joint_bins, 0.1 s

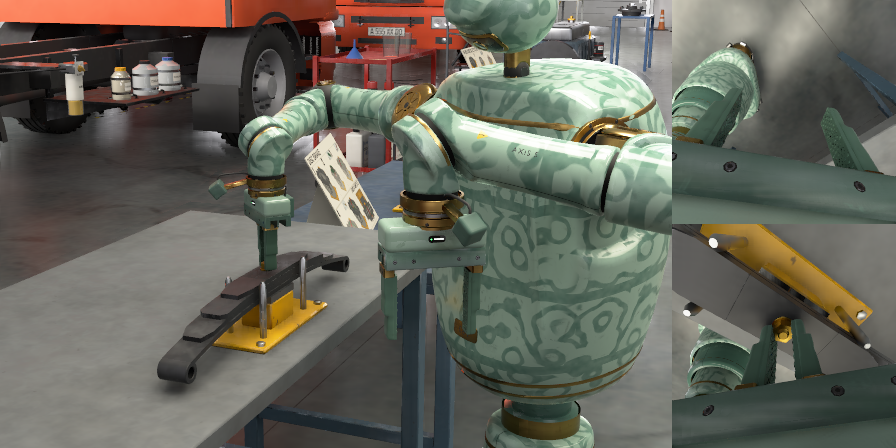R joints 42 89 -42 136 -128 102 19, 320 -363 118, 0 0 -100, -6 -100 0, 16. L joints 109 65 -88 121 142 -121 -11, 406 292 228, -1 -1 -100, 95 -31 -1, 79. Torso joints 304. Base. Camera 989 1192 619, -44 -86 -25, -89 46 0

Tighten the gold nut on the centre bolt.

127 129 129 128 129 126 170 1 128 128 128 128 128 128 128 184 128 128 128 128
